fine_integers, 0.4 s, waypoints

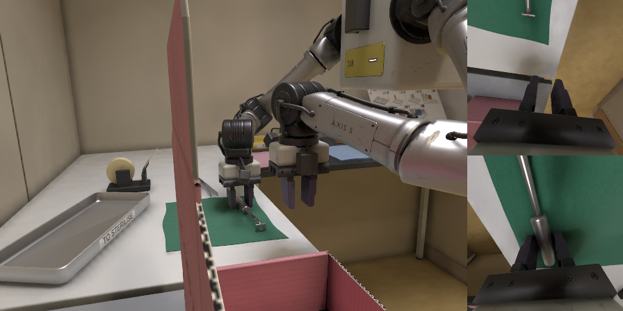R 398 18 18, 0 0 -100, 98 21 0, 32. L 311 246 102, 0 0 -100, -99 -13 0, 26. Base. Camera 464 819 313, -7 -97 -21, -100 7 -3
39799,1799,1769,-19794,-24386,-49,3185,31079,24567,10177,-23584,20736,-41,2580,0,0,0

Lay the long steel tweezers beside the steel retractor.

39894,1688,3666,-19777,-24383,-70,3985,31080,24565,10180,-23584,20736,-41,2580,2,4,0
